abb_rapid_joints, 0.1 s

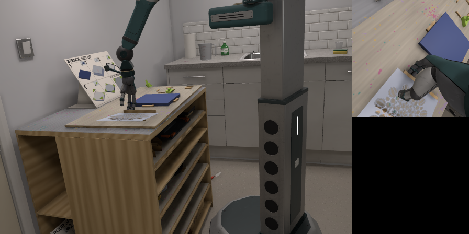R joints -40 78 72 30 109, 481 386 897, -22 56 -80, 28 -75 -60, 55, tips 15 12 124, 21 82 126, 4 83 125. Torso joints 906. Base. Camera -603 1275 1227, 64 -72 -28, -76 -64 -9
MoveAbsJ [-39.9,78.2,72.1,30.1,109.1], vmax, fine, tool0;
g_MoveTo 55.5;
Set_thumb [15.2,11.6,124.4];
Set_index [21.2,81.5,125.5];
Set_middle [4.2,82.6,125.4];
Set_torso [905.7];
Set_base [0.0,0.0,0.0];

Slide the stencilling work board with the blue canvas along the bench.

MoveAbsJ [-42.2,78.9,70.3,30.8,111.5], vmax, fine, tool0;
g_MoveTo 40.1;
Set_thumb [15.1,11.5,124.3];
Set_index [20.6,76.2,125.1];
Set_middle [3.6,68.2,122.1];
